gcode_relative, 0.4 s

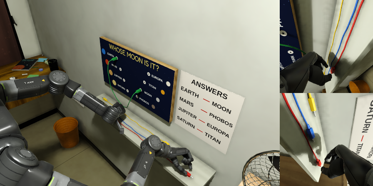R 596 -421 855, 5 -71 -70, 100 2 5, 11, tips 15 28 125, 15 65 126, 6 44 74, -10 40 66, -21 39 60. L 589 108 853, 3 71 -70, -100 0 -5, 12, tips 15 -28 125, 15 -66 125, 6 -44 74, -10 -40 66, -21 -39 60. Base. Camera 17 -720 1695, 57 60 -57, 73 -68 0

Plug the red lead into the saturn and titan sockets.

T1 G91 G1 X1.2 Y-0.7 Z-0.6 A0.0 B0.0 C0.0 S10.4
T2 G91 G1 X2.1 Y0.4 Z-0.2 A-0.2 B0.0 C0.3 S11.5
